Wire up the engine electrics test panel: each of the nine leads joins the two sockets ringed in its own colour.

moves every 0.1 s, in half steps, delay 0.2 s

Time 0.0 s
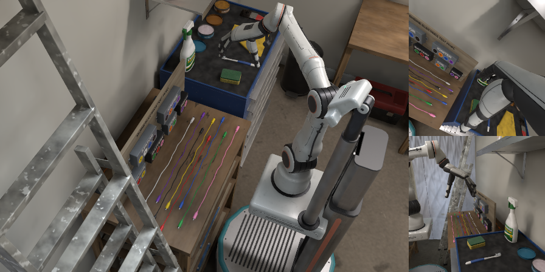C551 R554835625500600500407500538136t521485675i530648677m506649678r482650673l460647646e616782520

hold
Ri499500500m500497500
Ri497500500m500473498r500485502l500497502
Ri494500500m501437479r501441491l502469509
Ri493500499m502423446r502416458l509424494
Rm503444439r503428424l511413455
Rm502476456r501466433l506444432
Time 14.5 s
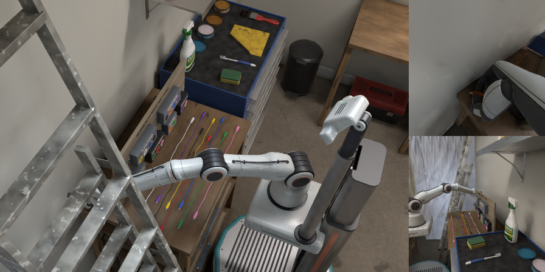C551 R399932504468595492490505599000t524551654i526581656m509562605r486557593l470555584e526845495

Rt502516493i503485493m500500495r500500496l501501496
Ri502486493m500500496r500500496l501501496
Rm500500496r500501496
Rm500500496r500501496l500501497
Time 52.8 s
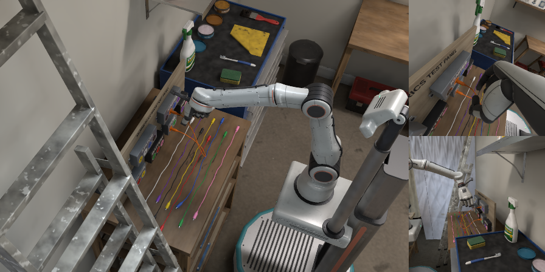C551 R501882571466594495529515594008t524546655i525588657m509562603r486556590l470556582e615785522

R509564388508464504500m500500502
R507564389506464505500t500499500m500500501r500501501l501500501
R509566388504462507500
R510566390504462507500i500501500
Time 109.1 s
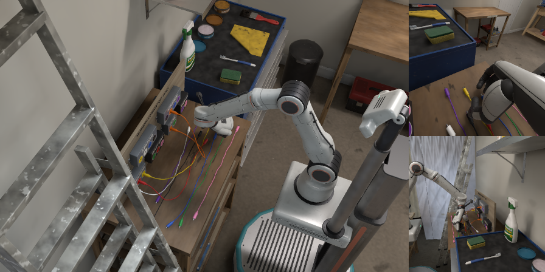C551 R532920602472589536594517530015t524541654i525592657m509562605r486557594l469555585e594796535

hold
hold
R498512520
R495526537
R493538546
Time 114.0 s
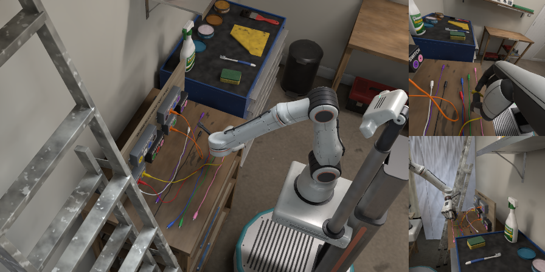C551 R531904559472593524570503571000t525554654i526580656m509564589r486561579l469560572e612786517

R406448414493484504500
R406450412493484504500
R406452412491482505500
R406456412489476505500
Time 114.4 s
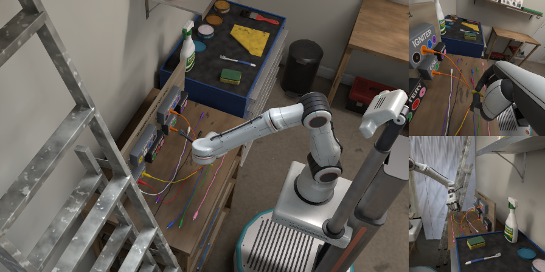C551 R511894540468593518563506578000t525554654i526580656m509564589r486561579l469560572e605789512

R406458412487470506500
R405466425489470505500
R408476447489474505500
R418486473491482505500
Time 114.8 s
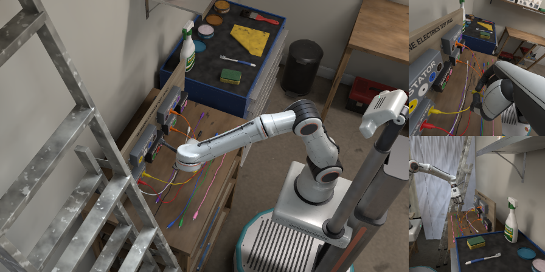C551 R488885519464593505546513588000t525554654i526580656m509564589r486561579l469560572e596793507

R439492498495490504500
R461494510
R480494508
R493494504
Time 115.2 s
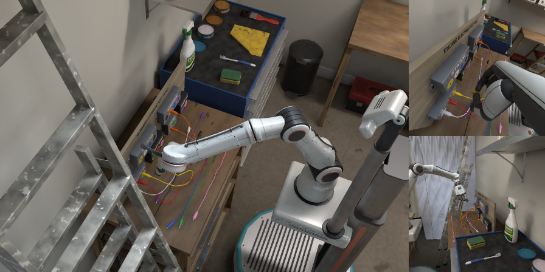C551 R475884516464593499538516591000t525554654i526580656m509564589r486561579l469560572e588799506

Rt501506498i501492495
Rt500503500i500495497m500500499
hold
Ri501495497
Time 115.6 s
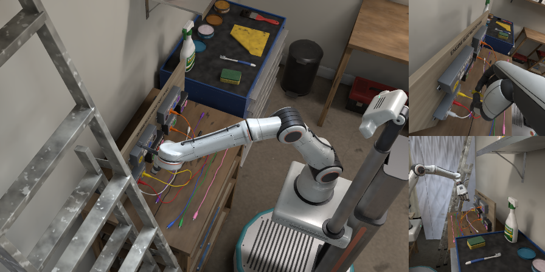C551 R473883516463593498538517591000t525554655i526580656m509564589r486561579l469560572e588799506

hold
hold
R503498501
hold
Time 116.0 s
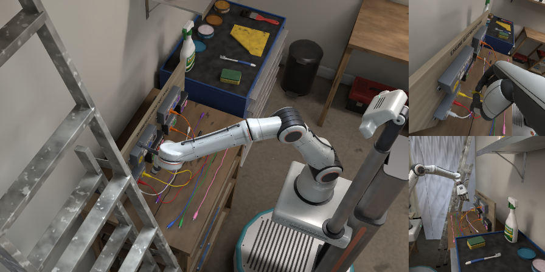C551 R473883516463593498538517591000t524553655i526580656m509564588r486561579l469560572e588799507

hold
R484496509
R465496517500498500500
R462498518
R469496516t501505498i501494496m500500501
R476496512t501506497i501492496
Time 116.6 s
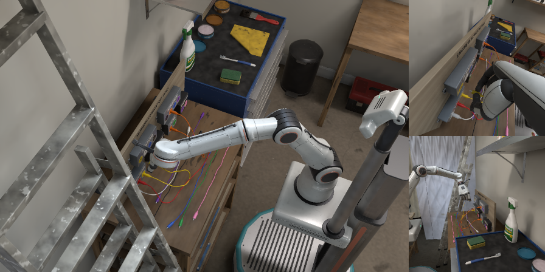C551 R467883519463593498537517591000t524553655i526580656m509564588r486561579l469560572e583802507

R484496509t501505498i501494496
R490498507t501503499i501495497
R491496505
R495496504
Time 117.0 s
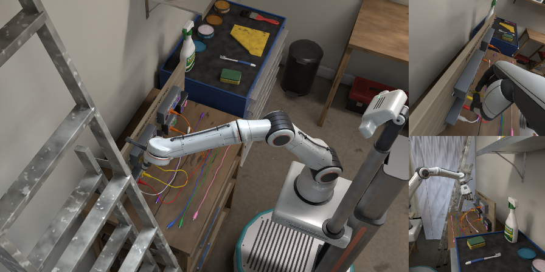C551 R462883521463593498537517591000t525554655i526580656m509564589r486561579l469560572e579805507

Rt501505498i501494496
Rt501506498i501493496
Rt502507497i502491495
Rt502508496
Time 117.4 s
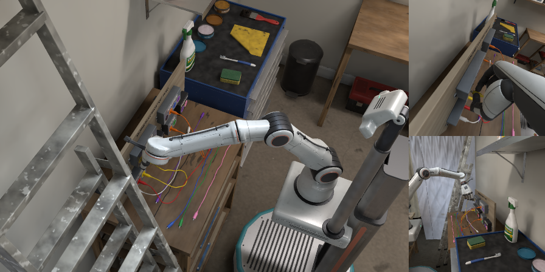C551 R462883521463593498537517591000t524554655i526580655m509564589r486561579l469560572e579806507

Rt502512495i502488493l501499501
R501496502t503520490i504480487m500499502r499499501l501499502
R501494502t505527485i506474482m500499501l501499501
Rt505527484
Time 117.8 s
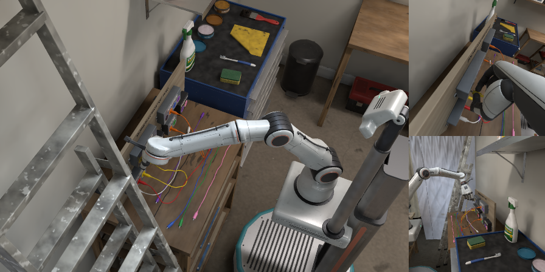C551 R461883521463593498537517591000t524554655i526580656m509564590r486561580l469559573e579806507

R499494504t505528484i506473481m500501499r500501499l500500499
R499498504
R500502506
R500504506
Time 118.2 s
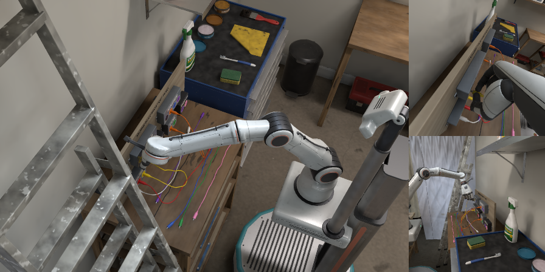C551 R461883521463593498537517591000t524555655i526580656m509564590r486561580l469559572e578806507

R500504506
R496500508
R492496507498502501500
R488496510
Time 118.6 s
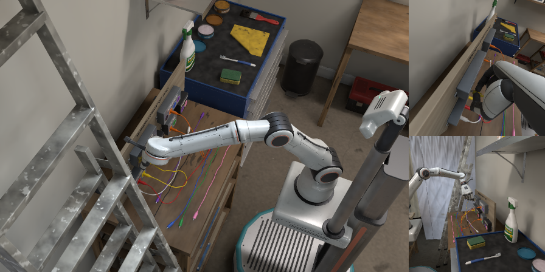C551 R461883521462593498536517592000t524554655i526580656m509564589r486561580l469559572e578806507

R486496510500502500500
hold
R494498508
hold
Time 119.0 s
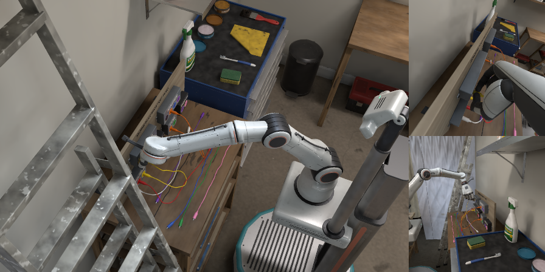C551 R459883521463593498538517591000t524555655i526580656m509564589r486561580l469559572e576808507

hold
R498498507t503515493i503483490
R502498506t500501499i500498499
R504498505t500499500i500501500
R505496503t500498500i500502500
R511492501t501498500i500503500
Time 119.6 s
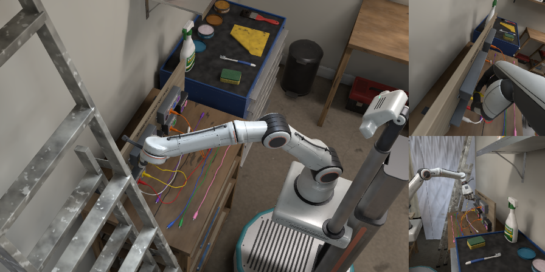C551 R459883521462593498538517591000t523554655i526580656m509564589r486561580l469559572e577808507

R520484498t500498500i499503500
R537476493t500494500i499505500m500499505r500499502l500499502
R553470488t500497499i499502500m500499508r500500505l501496504
R568468498t501495500i500504501m500499508r500499506l501498507
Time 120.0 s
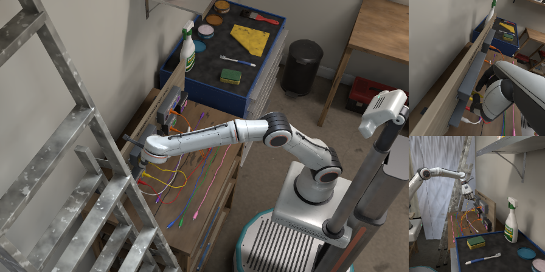C551 R462881521462593498538517591002t524551655i525583656m509564589r486561580l469559572e581804508

R580464515501502497500t501498500i500502500m500501506r500495507l501499504
R584460549503504497500t500495500i499505500m500500503r500496506l501500503
R582456581505504496500t500499500i500501500m500500503r500499506l500501504
R579456599505506496500t500495500i499505500m500500503r500501505
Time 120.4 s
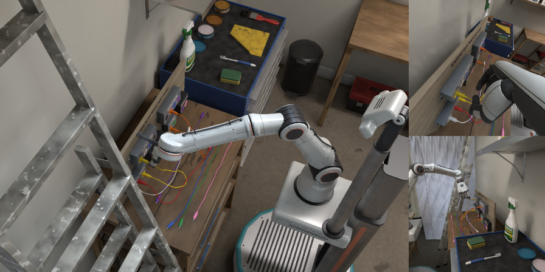C551 R479873524462593499539516591009t524545655i525588656m509564599r486556588l469556579e595793510

R578456604507506496500t500498500i500502500m500500503r500500503l500501504
R579458605507506496500t500493500i499506500m500500503r500500502l501500502
R578462610507508496500t500499500i500501500
R575474613509508495500t499494500i499506500m500499502l501499501
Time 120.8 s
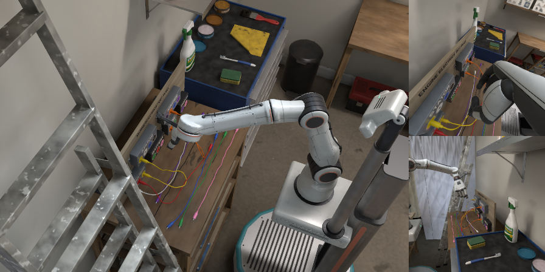C551 R494865543463593503541513590015t524542654i525592657m509563602r486557593l469557583e612786516

R570492617511508495500t500499500i500501500
R557520616511510495500t499494500i499506500m500499502
R539550613511510495500
R519580601513510494500
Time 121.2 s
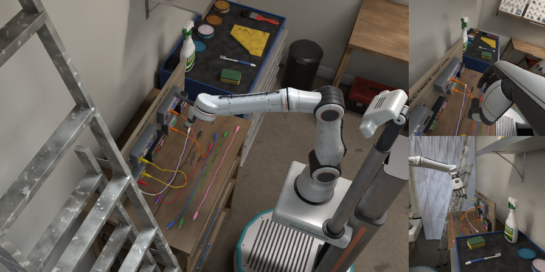C551 R509861567466593510546507589021t524537654i524596657m509562605r486557594l470556584e621784520

R504602587513510494500
R495614571511510495500
R494620561510508497500
R495628544508504498500
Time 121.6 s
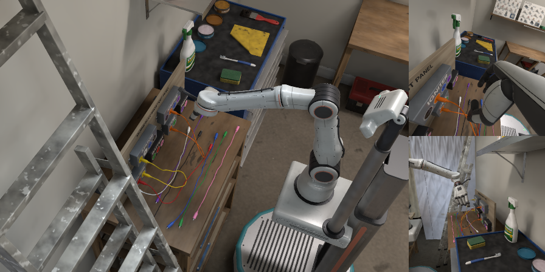C551 R512879588470594519551499586026t523533654i523600657m509562606r486557594l470556584e611787524

R499628523
R501618510503502501500
R503600501
R502574499
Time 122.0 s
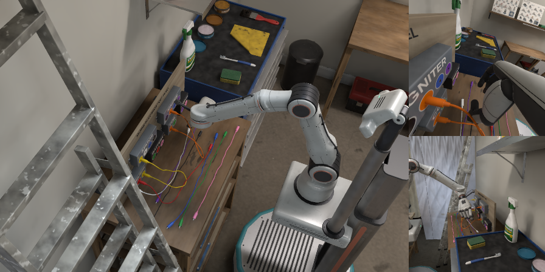C551 R511907596473594523554495584027t523533655i523600657m509562606r486557594l470556584e596793529

R502546499
R502522499
hold
hold
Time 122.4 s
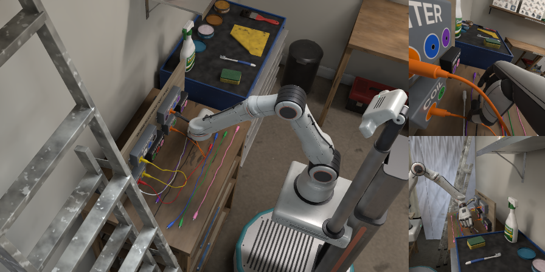C551 R511921596472593524554495584027t523533655i523600657m509562606r486557594l470556584e590797531

hold
R503498501
R503500501
R492510509
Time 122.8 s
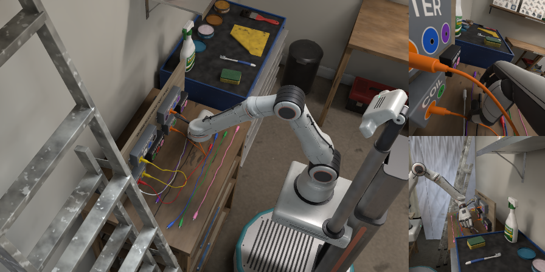C551 R511921596472593523554495584027t523533655i523600657m509562606r486557594l470556584e590797531

R477522522
R467534529
R467542529
R479540519
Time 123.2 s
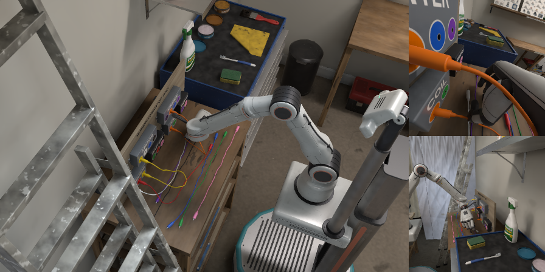C551 R506926600473593523554495584027t523533655i523600657m509562606r486557594l470556584e585802533

R492530509
R501514502
R503510501t501507501i500495500
R503510501i501495500
